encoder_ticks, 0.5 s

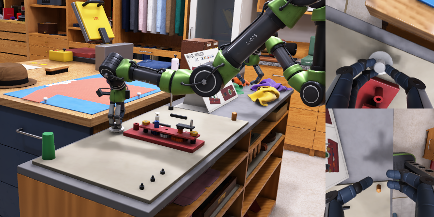R joints 25 -11 143 16 -98 160, 364 -322 153, -5 0 -100, -100 -4 5, 25, tips 0 -22 129, 12 21 131, -12 21 131. L joints 8 34 63 37 -91 101, 680 244 43, -1 4 -100, 28 -96 -5, 12, tips 0 17 144, 12 -16 146, -12 -8 146. Torso joints 653. Base. Camera -110 1321 480, 47 -84 -27, -87 -50 5
2333,1922,3675,2233,938,3869,25,0,-22,129,12,21,131,-12,21,131,2138,2437,2764,2468,1018,3196,12,0,17,144,12,-16,146,-12,-8,146,653,0,0,2048

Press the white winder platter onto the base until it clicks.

2334,1921,3676,2233,938,3869,25,0,-21,130,12,21,131,-12,20,131,2135,2393,2953,2463,933,3318,0,0,2,138,12,-4,141,-12,4,140,653,0,0,2048
